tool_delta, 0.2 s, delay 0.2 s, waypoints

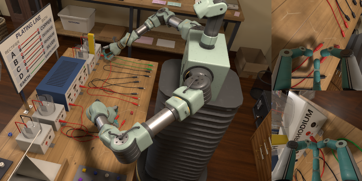R -175 945 1338, -72 68 11, 67 73 -10, 1, tips 0 -7 130, 9 4 133, -9 3 133. L -67 959 773, 29 81 51, 39 -59 71, 23, tips 0 19 132, 17 -10 133, -17 -10 132. Base. Camera 1829, 4 69 72, 100 -6 0

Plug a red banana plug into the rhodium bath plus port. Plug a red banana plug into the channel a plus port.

R502489512500500500499t500503498i490496493m511497493 L500500499t500500501i501500500m500500500 B500500500
